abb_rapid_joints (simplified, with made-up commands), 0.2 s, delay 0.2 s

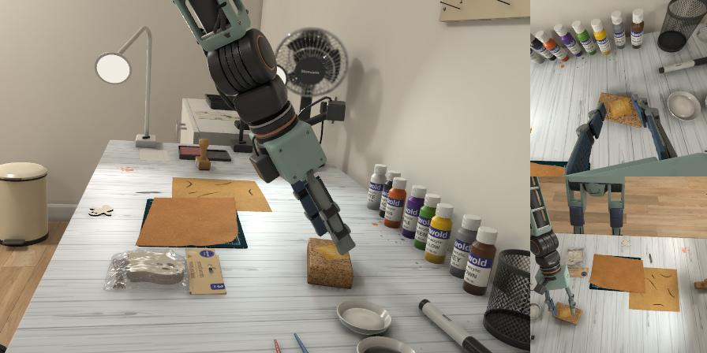R joints 24 53 20 97 102 -2 53, 698 -58 68, 56 8 -83, 15 -99 0, 58. Torso joints 347. Camera 442 -683 322, 22 94 -26, 97 -20 10
MoveAbsJ [23.7,52.5,19.9,96.6,101.8,-2.3,53.0], v10, fine, tool0;
g_MoveTo 58.2;
Set_torso [347.1];

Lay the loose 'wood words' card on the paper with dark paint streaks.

MoveAbsJ [25.8,52.8,22.8,96.5,102.0,-4.0,51.4], v60, fine, tool0;
